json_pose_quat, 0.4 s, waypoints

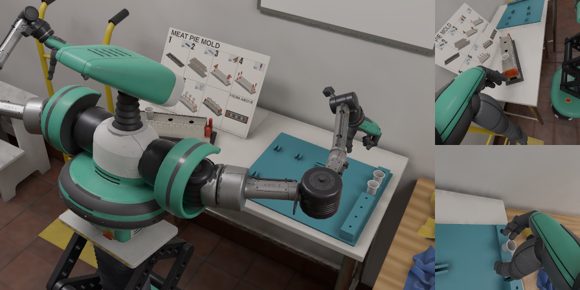R 588 -440 140, -1 0 -100, 85 -53 -1, 49, tips 15 15 125, 24 79 126, 6 78 126, -10 40 66, -21 39 59. L 245 461 229, -19 -15 -97, -62 78 0, 96, tips 15 12 123, 21 -106 124, 4 -106 125, -13 -107 122, -28 -104 102. Base. Camera -648 -762 1105, 64 44 -63, 58 -82 2
{"right": {"position": [0.588, -0.440, 0.140], "rotation": [0.001, -0.875, -0.484, 0.005], "gripper": 0.049, "thumb": [0.015, 0.015, 0.125], "index": [0.024, 0.079, 0.126], "middle": [0.006, 0.078, 0.126], "ring": [-0.010, 0.040, 0.066], "little": [-0.021, 0.039, 0.059]}, "left": {"position": [0.245, 0.461, 0.229], "rotation": [0.115, 0.327, -0.937, 0.040], "gripper": 0.096, "thumb": [0.015, 0.012, 0.123], "index": [0.021, -0.106, 0.124], "middle": [0.004, -0.106, 0.125], "ring": [-0.013, -0.107, 0.122], "little": [-0.028, -0.104, 0.102]}, "base": [0.000, 0.000, 0.000]}

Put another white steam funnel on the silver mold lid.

{"right": {"position": [0.610, -0.512, 0.126], "rotation": [-0.001, -0.905, -0.426, 0.002], "index": [0.024, 0.078, 0.125], "little": [-0.021, 0.039, 0.060]}}
